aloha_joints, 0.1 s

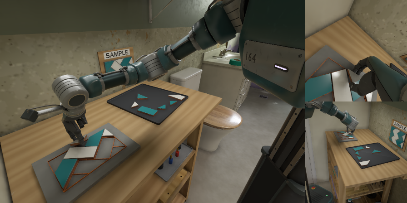R joints 50 27 -63 86 28 -94 88, 580 -115 53, -17 9 -98, 74 -65 -19, 28, tips 15 25 125, 24 68 125, 6 69 125, -10 43 56, -22 42 51. Torso joints 812. Base. Camera 294 263 424, 3 -87 -49, -100 -2 -1
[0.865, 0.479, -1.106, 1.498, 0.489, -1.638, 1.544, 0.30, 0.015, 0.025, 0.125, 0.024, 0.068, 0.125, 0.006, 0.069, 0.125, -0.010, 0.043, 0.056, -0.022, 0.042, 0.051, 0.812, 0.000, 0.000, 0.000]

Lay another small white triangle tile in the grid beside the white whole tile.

[0.862, 0.466, -1.122, 1.489, 0.457, -1.652, 1.569, 0.14, 0.017, 0.036, 0.122, 0.023, 0.063, 0.124, 0.006, 0.064, 0.123, -0.010, 0.042, 0.056, -0.022, 0.042, 0.051, 0.812, 0.000, 0.000, 0.000]
